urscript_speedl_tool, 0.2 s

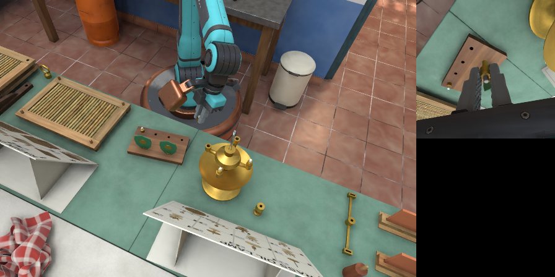R 29 728 601, -23 96 -14, 55 0 -84, 13. Camera 890, 6 81 58, 100 -8 0

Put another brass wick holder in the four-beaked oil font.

speedl(in_tool([0.056, 0.225, -0.140, -0.01, -0.01, 0.10]), a=5)
rq_move(254)
